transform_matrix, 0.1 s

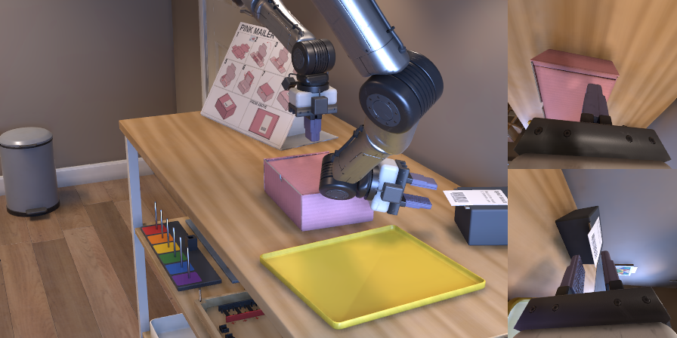R 414 -147 84, 91 -36 -21, 19 -7 98, 30. L 314 158 129, 0 0 -100, 100 -5 0, 0. Base. Camera -397 -1339 645, 34 88 -34, 93 -36 -1
right matrix: 0.365 0.191 0.911 0.414 0.931 -0.074 -0.358 -0.147 -0.001 0.979 -0.205 0.084; gripper: 0.030
left matrix: 0.048 0.999 0.000 0.314 0.999 -0.048 -0.001 0.158 -0.001 0.000 -1.000 0.129; gripper: 0.000
base: 0.000 0.000 0.000

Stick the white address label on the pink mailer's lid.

right matrix: 0.365 0.193 0.911 0.428 0.931 -0.075 -0.358 -0.153 -0.001 0.978 -0.207 0.081
left matrix: 0.047 0.999 -0.001 0.314 0.999 -0.047 -0.001 0.158 -0.001 -0.001 -1.000 0.129
